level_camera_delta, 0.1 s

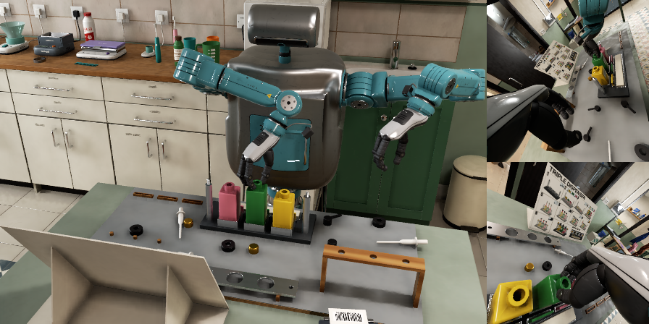R 35 669 1163, 0 100 -1, -87 0 -50, 19, tips 14 31 124, 24 64 125, 6 64 124. L 358 579 1104, 0 100 0, 86 0 51, 34, tips 15 -22 124, 23 -71 125, 6 -71 125. Base. Camera 834, 0 46 89, 100 0 0

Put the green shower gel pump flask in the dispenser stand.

R500500500500500500485t503516495i499492497m500493497 L500500500500500500499t500500500i500500500m500500500
